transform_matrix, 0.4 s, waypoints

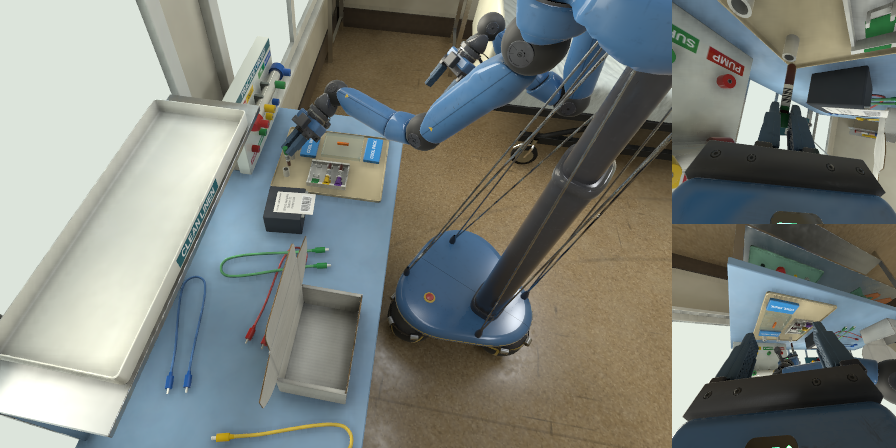R 358 -62 1057, 30 51 -80, -86 51 0, 78. L 615 354 958, 21 80 -56, -97 23 -4, 15. Base. Camera -78 983 1860, 36 -45 -81, -78 -63 1
right matrix: -0.409 -0.861 0.302 0.358 -0.692 0.509 0.513 -0.062 -0.595 0.001 -0.804 1.057; gripper: 0.078
left matrix: -0.096 -0.973 0.209 0.615 -0.554 0.227 0.801 0.354 -0.827 -0.039 -0.561 0.958; gripper: 0.015
base: 0.000 0.000 0.000

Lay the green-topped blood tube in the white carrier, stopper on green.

right matrix: -0.410 -0.861 0.302 0.359 -0.692 0.509 0.512 -0.062 -0.595 0.001 -0.804 1.057
left matrix: 0.062 -0.988 0.138 0.591 -0.851 0.020 0.525 0.347 -0.522 -0.150 -0.840 0.953; gripper: 0.012
